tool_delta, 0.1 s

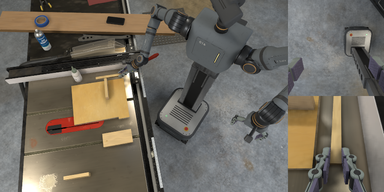R -170 1439 850, -72 68 -10, -14 0 99, 18. L 451 952 271, 0 100 0, -81 0 58, 106. Camera 1460, 0 91 42, 100 0 0

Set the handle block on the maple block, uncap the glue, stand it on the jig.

R502500498500500500492 L500500500500500500500
